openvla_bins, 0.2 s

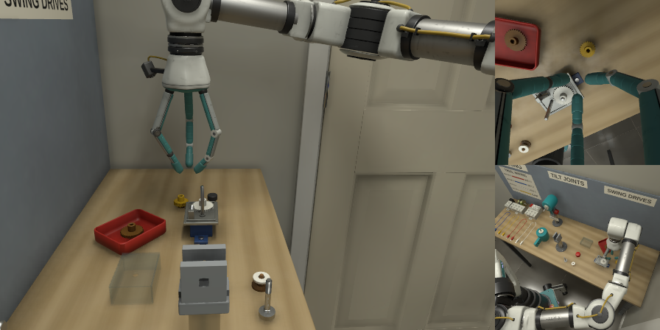R -111 0 705, -4 93 37, 82 -19 55, 24, tips 0 -18 200, 16 9 199, -16 9 199. Base. Camera 361, 3 -93 -36

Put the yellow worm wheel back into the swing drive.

120 136 143 127 128 128 34 128 128 128 128 128 128 128 128 128 128 128 128
